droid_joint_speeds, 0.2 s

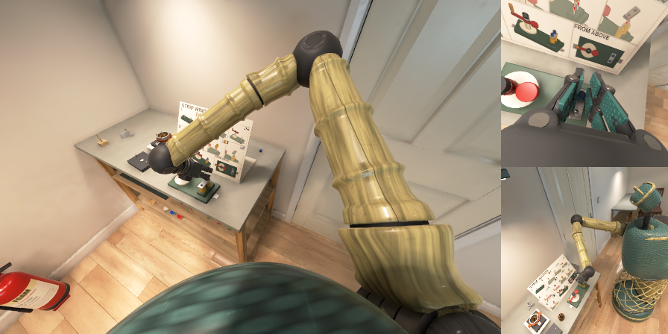R joints 114 8 63 114 80 88 142, 645 74 111, 46 -38 -80, -63 -78 1, 14. Torso joints 585. Base. Camera 130 -16 636, 69 -14 -71, -20 -98 0

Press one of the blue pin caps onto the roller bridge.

[-0.03, -0.01, -0.02, -0.01, -0.03, -0.01, 0.02, 0.94, 0.000, 0.000, 0.000, 0.00]
